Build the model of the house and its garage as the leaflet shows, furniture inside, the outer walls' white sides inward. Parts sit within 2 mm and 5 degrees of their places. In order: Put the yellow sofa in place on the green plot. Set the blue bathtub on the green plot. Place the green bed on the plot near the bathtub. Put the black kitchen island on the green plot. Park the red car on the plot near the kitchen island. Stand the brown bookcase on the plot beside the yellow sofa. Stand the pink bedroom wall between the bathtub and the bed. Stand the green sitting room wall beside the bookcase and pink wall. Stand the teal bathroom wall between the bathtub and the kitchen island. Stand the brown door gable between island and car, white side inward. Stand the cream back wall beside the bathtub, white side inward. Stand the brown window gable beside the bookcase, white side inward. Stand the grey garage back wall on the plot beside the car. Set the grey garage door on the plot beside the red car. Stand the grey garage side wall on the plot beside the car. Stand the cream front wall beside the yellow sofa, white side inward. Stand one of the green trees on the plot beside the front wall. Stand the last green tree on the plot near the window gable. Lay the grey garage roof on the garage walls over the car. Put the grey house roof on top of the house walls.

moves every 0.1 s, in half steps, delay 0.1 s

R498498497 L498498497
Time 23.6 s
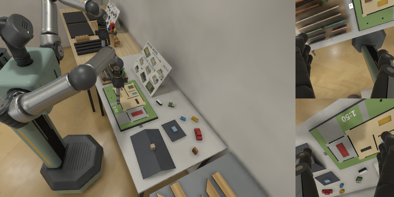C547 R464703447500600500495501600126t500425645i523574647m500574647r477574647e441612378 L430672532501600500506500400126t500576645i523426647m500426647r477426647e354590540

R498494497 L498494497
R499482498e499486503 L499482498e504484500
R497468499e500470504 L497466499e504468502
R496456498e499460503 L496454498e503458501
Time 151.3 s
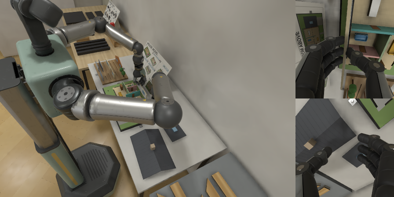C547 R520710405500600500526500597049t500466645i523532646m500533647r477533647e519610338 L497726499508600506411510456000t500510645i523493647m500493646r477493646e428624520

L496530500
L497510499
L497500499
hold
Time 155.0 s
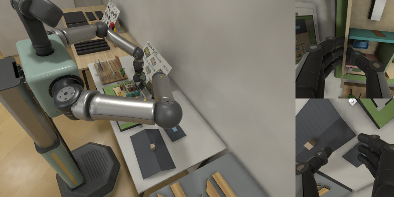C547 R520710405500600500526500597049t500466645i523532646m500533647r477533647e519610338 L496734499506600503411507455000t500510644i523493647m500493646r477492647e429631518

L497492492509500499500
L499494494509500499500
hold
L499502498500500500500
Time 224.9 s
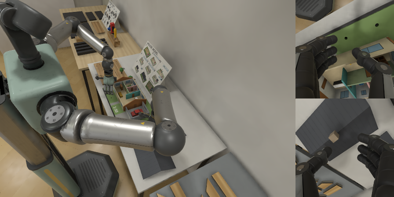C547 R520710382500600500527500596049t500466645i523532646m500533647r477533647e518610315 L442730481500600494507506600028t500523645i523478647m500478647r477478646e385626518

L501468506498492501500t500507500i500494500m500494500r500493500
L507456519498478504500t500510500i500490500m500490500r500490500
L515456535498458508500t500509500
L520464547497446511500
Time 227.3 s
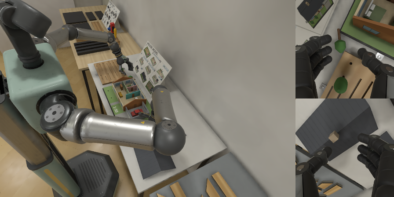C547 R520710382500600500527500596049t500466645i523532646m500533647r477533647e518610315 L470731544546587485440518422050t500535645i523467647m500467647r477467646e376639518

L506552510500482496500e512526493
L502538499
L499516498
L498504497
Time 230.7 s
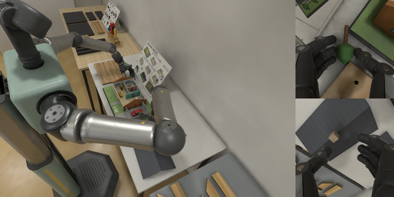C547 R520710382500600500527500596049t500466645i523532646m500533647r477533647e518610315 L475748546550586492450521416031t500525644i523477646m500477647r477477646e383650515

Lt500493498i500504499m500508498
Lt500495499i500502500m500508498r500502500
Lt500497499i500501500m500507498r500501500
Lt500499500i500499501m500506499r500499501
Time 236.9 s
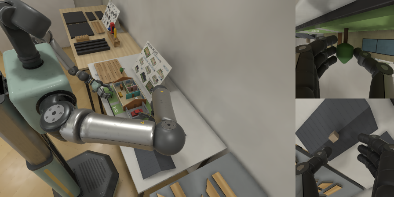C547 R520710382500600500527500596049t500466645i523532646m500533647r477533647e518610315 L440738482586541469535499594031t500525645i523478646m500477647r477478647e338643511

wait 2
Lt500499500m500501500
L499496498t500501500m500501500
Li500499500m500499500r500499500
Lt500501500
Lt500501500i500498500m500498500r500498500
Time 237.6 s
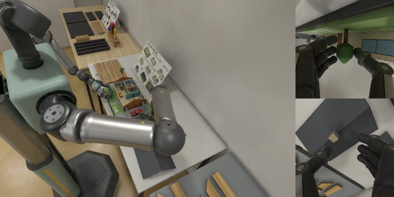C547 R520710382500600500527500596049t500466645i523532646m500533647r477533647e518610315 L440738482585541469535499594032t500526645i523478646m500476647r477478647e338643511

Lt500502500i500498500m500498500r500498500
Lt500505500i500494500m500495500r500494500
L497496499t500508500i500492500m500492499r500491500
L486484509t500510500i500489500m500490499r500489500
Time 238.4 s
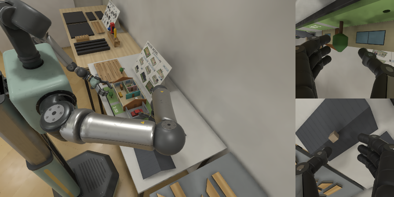C547 R520710382500600500527500596049t500466645i523532646m500533647r477533647e518610315 L436732488585544470534500594054t500536645i523465647m500465647r477465647e332636510

L505460606495478541500
L510472588497478540500
L512480568497480533500
L513486555498482530500
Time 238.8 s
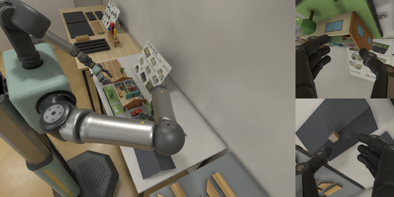C547 R520710382500600500527500596049t500466645i523532646m500533647r477533647e518610315 L436724510575563480518510598056t500537645i523464647m500464647r477465647e326627508

L516486559499482532500
L522490576498478542500
L532490596495470553500
L539494600496468557500e639512545
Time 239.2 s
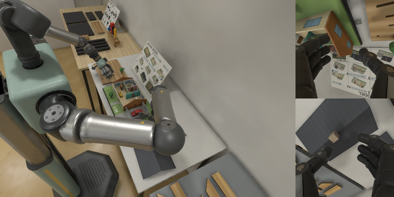C547 R520710382500600500527500596049t500466645i523532646m500533647r477533647e518610315 L439721525559580488500515599056t500537645i523464647m500464647r477465647e333629512

L542498597496468557500
L538498580498474546500
L530506552498482534500
L526510545499484529500
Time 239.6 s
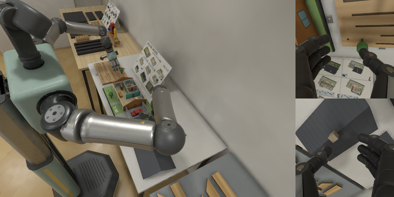C547 R520711382500600500527500596049t500466645i523532646m500533647r477533647e518610315 L447721546526596493471514595056t500537645i523464647m500464647r477465647e364630519

L525512543501484528500
L527518540500488523500
L528526530499492517500
L520518516
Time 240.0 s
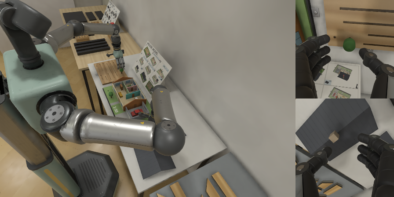C547 R520710382500600500527500596049t500466645i523532646m500533647r477533647e518610314 L452725556508599493458509590056t500537645i523464647m500464647r477465647e392632516

L507506503e535500485
L494500499
hold
hold
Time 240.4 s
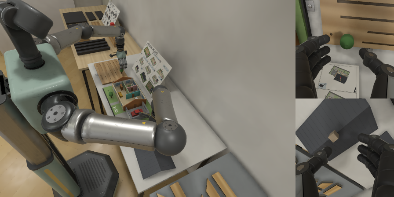C547 R520710382500600500527500596049t500466645i523532646m500533647r477533647e518610314 L455727558504600493457508590056t500537645i523464647m500464647r477465647e403632513

hold
hold
L498498497
L496502498t500496500i500503500m500503500r500503500
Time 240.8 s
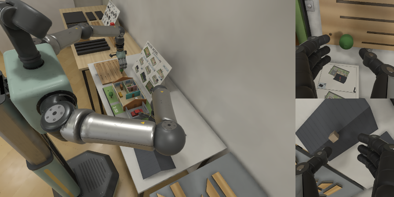C547 R520711382500600500527500596049t500466645i523532646m500533647r477533647e518610314 L455728559504600493457508590056t500537645i523464647m500464647r477465647e403633513

L493514497502498499500t500495500i500505500m500505500r500505500
L495526496t500495500
L496532498t500499500i500501500m500501500r500501500
L498532497t500495499i500502500m500502500r500502500
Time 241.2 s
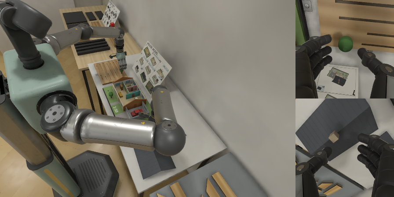C547 R520710382500600500527500596049t500466645i523532646m500533647r477533647e518610314 L454730559504600494456508589050t500535645i523467647m500467647r477467647e403634512

L497524495t500498500i500501500m500501500r500501500
L498514497t500498499
Lt500495499i500503500m500503500r500503500
Lt500499500i500501500m500502500r500501500
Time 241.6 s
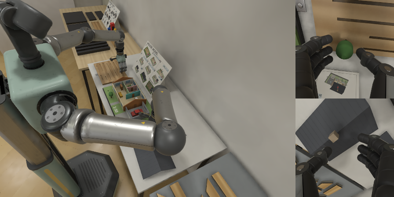C547 R520711382500600500527500596049t500466645i523532646m500533647r477533647e518610314 L454737559504600494456508589045t500531645i523469647m500469647r477469647e406638510

Lt500501500i500501500
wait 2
L495498496
L494498494
hold
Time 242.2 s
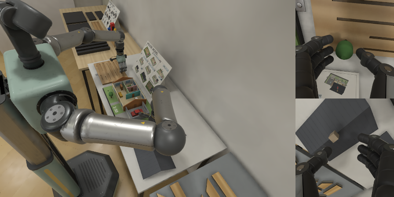C547 R520710382500600500527500596049t500466645i523532646m500533647r477533647e518610314 L454737559504600494456507589043t500531645i523470647m500470647r477471647e406638510

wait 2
Lt500497500i500503500m500503500r500503500
Lt500496500i500505500m500505500r500505500
Lt500496500i500505500m500505500r500505500
Lt500496500i500505500m500505500r500505500
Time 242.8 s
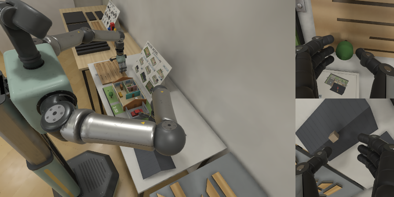C547 R520710382500600500527500596049t500466645i523532646m500533647r477533647e518610314 L454737559504600494456507589039t500530645i523472647m500473647r477473647e405638511

Lt500496500
Li500501500
Lt500500501i500501500
Lt500499500
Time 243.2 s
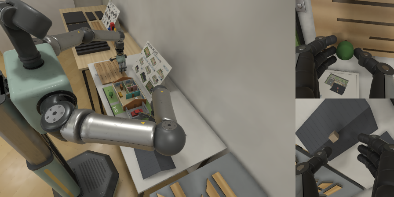C547 R520710382500600500527500596049t500466645i523532646m500533647r477533647e518610314 L454737559504600494456507589032t500526645i523477647m500476647r477477647e405638511

Lt500496499i500503499m500503499r500502499
Lt500492498i500504499m500505499r500504499
hold
Lm500505499
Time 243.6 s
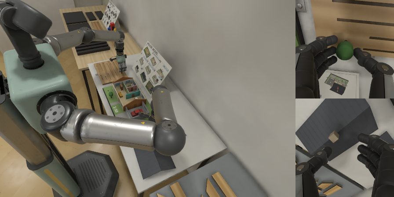C547 R520710382500600500527500596049t500466645i523532646m500533647r477533647e518610314 L454737559504600494456507589030t500524645i523479646m500477647r477479646e405638511

Lt500496499
Lt500498499m500505499
L497488495t500499500i500499500m500504499r500499500
L497468495t500499500
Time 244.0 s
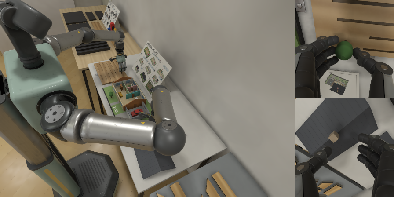C547 R520710382500600500527500596049t500466645i523532646m500533647r477533647e518610314 L454737559504600494456507589029t500523644i523481646m500476647r477481646e405638511

L493452488t500500501i500499501r500499501
L487442472m500503499
L478444450i500499501r500499501
L471448428t500499499
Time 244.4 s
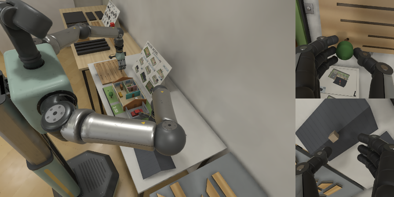C547 R520711382500600500527500596049t500466645i523532646m500533647r477533647e518610314 L453728556504600494456507589031t500525645i523480646m500477647r477480646e397632515

L469456413500500500500m500502500e425478519
L465462399e430462513
Re500498504 L460470391e440462507
L457478386t500499500e444478505
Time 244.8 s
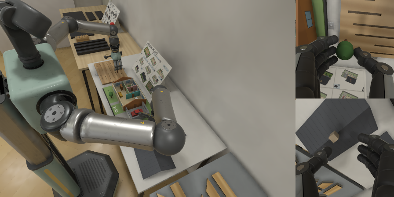C547 R520710382500600500527500596049t500466645i523532646m500533647r477533647e518610314 L447719539504600495456506589031t500525645i523479647m500477647r477479647e377625519

L458488387
L457500386
L459516393
L466534413
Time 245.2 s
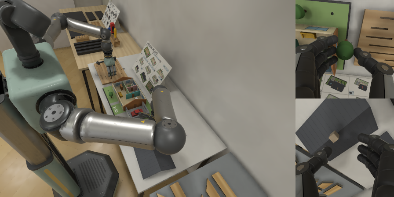C547 R520710382500600500527500596049t500466645i523532646m500533647r477533647e518609315 L439716517504600495456506589031t500526645i523479647m500477647r477479647e365623520

L476550435
L488552465
L495546489
L497528499
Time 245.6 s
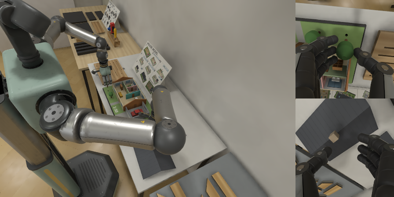C547 R520710382500600500527500596049t500466645i523532646m500533647r477533647e518609315 L433726500504600495456506589031t500526645i523479647m500477647r477479647e364628519

L499510498
hold
hold
L499498498
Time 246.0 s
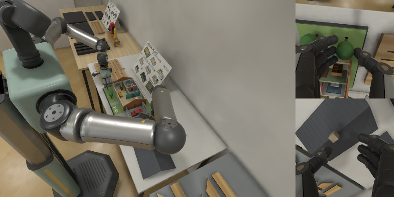C547 R520710382500600500527500596049t500466645i523532646m500533647r477533647e518609315 L433730500504600494456507589031t500526645i523479647m500477647r477479647e365629519

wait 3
L500498500
hold
L500498500
hold
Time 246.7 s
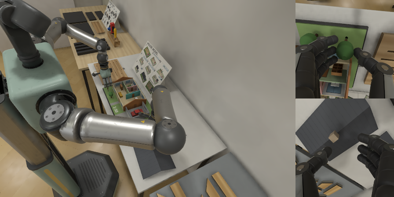C547 R520710382500600500527500596049t500466645i523532646m500533647r477533647e518609315 L433730500504600494456507589031t500526645i523479647m500477647r477479647e365629519

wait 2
L497502499
L497506499
L499512498
L499518498
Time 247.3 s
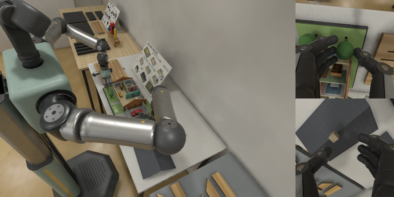C547 R520710382500600500527500596049t500466645i523532646m500533647r477533647e518609315 L433731500504600494456507589031t500526645i523479647m500477647r477479647e365630519

L499518498
L499514498e514502500
L499510498501500502500
L498508497
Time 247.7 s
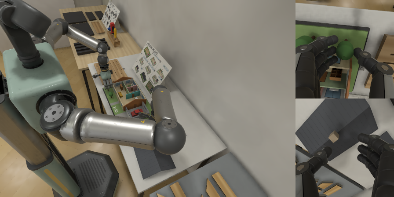C547 R520710382500600500527500596049t500466645i523532646m500533647r477533647e518609315 L433735500504600494456507589031t500526645i523479647m500477647r477479647e366631519

hold
L499502498
hold
hold
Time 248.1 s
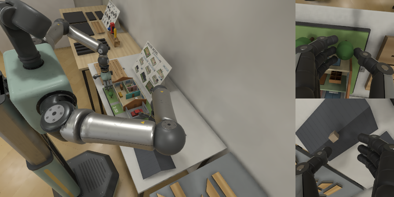C547 R520710382500600500527500596049t500466645i523532646m500533647r477533647e518609315 L433736500503600495456506589031t500526645i523479647m500477647r477479647e367631519

R513498499500508500500 Lt500499500m500501500
R535498499500516500500 L499496498t500499500
R565516502500528500500 Lt500501500m500499500
R590538505500540500500 Li500499500r500499500
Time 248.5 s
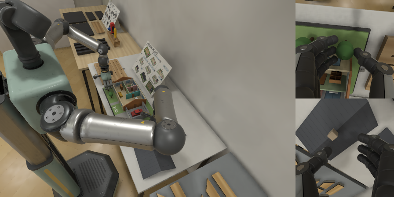C547 R524710382500600500532500595049t500466645i523532646m500533647r477533647e518610315 L433736500503600495456506589031t500526645i523479647m500477647r477479647e367631519

R604552503502546499500 Lt500502500i500498500m500499500r500498500
R608558503501548497500 Lt500502500m500499500
R606562504499548498500 Lt500503500i500495500m500497500r500495500
R605564505500548500500e511546574 Lt500506500i500492500m500494500r500492500
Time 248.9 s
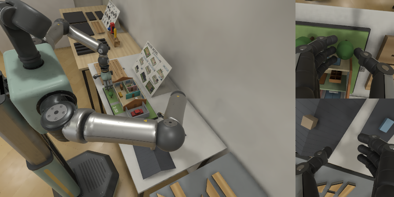C547 R545721383500600500561500579049t500466645i523532646m500533647r477533647e520617322 L433736500503600495456506589034t500527645i523478647m500476647r477478647e367631519

R600566506501546497500e502550579 L497496499t500509500i500489500m500491500r500489500
R590564505501542497500 L497490499i500491500m500492500r500491500
R567554501501530497500 L497474499
R540540501501518497500 L495458503
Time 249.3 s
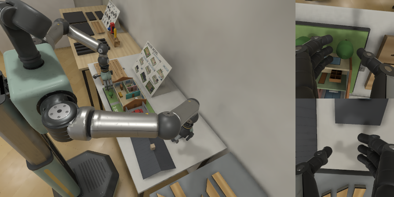C547 R567736384499600499585501553049t500466645i523532646m500533647r477533647e521628339 L433735500503600495456506589048t500534645i523468647m500468647r477468647e367631519

R519522500501510497500 L487444525501492502500
R504508500 L479434549504484502500
R497500499 L471434570503476501500
L464440586503472501500
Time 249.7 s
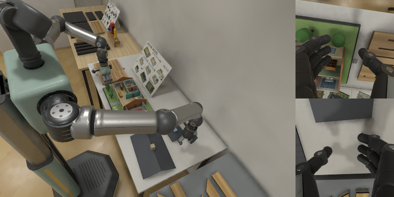C547 R574742385500600499589500545049t500466645i523532646m500533647r477533647e520634346 L431724506503600496450505587053t500536645i523466647m500466647r477466647e361626519

L462446594504470502500
L464452596502470503500e476480496
L464458596502470503500e483474496
L465468588505470504500e493472497
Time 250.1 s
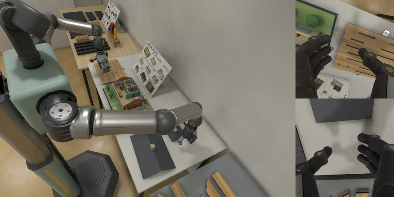C547 R573742385501600499589500545049t500466645i523532646m500533647r477533647e520634346 L422712526503600498432503573053t500536645i523466647m500466647r477466647e351622518

L472484567505478504500e503486501
L481494545504486502500e506496501
L489502521503492501500e510496501
L496504505e508502502
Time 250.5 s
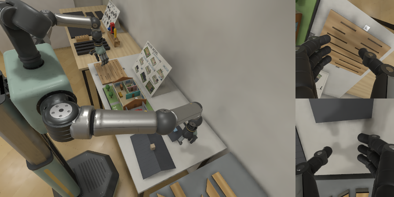C547 R574741385501600499589500545049t500466645i523532646m500533647r477533647e520634345 L416708542501600500421501561053t500536645i523466647m500466647r477466647e349619517

L499500498500500500500e508502502
hold
hold
hold
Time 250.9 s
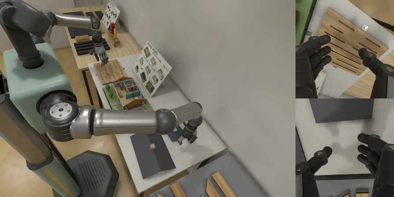C547 R573742385501600499589500546049t500466645i523532646m500533647r477533647e520634346 L416709543501600500420501560053t500536645i523466647m500466647r477466647e349619517

hold
L501498497
L500498496
L500498496
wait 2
B500504500
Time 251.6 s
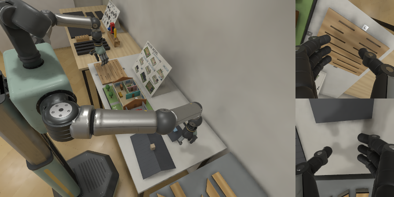C547 R573742385501600499589500545049t500466645i523532646m500533647r477533647e520634346 L416709542501600500420500560053t500536645i523466647m500466647r477466647e349619517

B502515500
B505530500
B507543500
L493506511 B508550501
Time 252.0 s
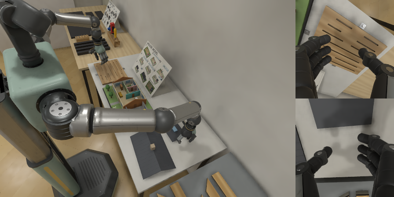C547 R571742389500600500589500545049t500466645i523532646m500533647r477533647e517634351 L414708546500600501420500560053t500536645i523466647m500466647r477466647e347619523

B508549501
B507540500
B505527500
B502511500
